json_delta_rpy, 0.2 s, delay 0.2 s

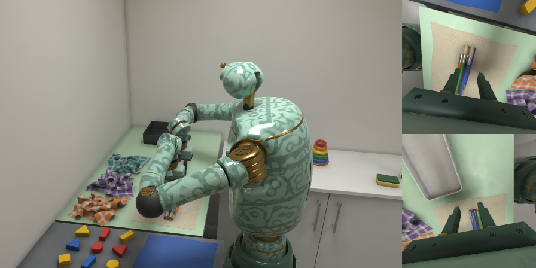R 385 -79 83, 0 0 -100, -100 0 0, 40. L 388 92 84, 1 1 -100, 100 1 1, 40. Base. Camera 110 1235 857, 13 -91 -40, -99 -15 3

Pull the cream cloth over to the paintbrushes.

{"right": {"position": {"x": 0.4, "y": -0.2, "z": 0.0}}, "base": {"forward": -21.4, "left": 10.1, "turn_left": 0.0}}
